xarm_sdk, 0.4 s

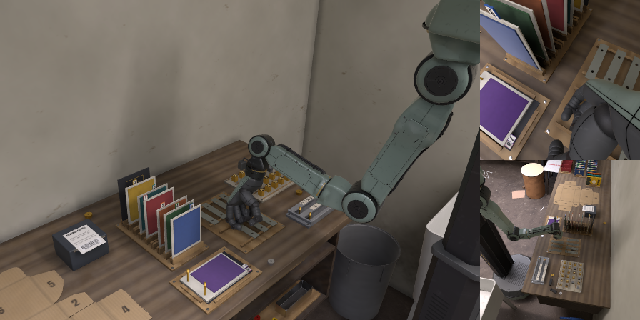R 431 271 66, -68 17 -71, 72 30 -62, 22, tips 22 27 129, 22 85 130, 8 52 90, -14 48 79. Base. Camera -426 928 899, 71 -51 -48, -57 -82 3
arm.set_servo_cartesian([430.5, 271.0, 65.7, -139.0, -19.2, 96.8])
arm.set_gripper_position(165)
arm.move_thumb(22.5, 27.3, 128.9)
arm.move_index(22.5, 85.4, 130.4)
arm.move_middle(7.6, 52.1, 89.5)
arm.move_ring(-13.6, 48.4, 79.3)
base.move(0.0, 0.0, 0.0)

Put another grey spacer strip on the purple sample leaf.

arm.set_servo_cartesian([448.2, 262.2, 62.5, -150.2, -23.0, 124.9])
arm.set_gripper_position(135)
arm.move_thumb(22.6, 30.6, 128.1)
arm.move_index(23.1, 80.0, 129.6)
arm.move_middle(7.7, 52.1, 89.4)
arm.move_ring(-13.6, 48.6, 78.8)
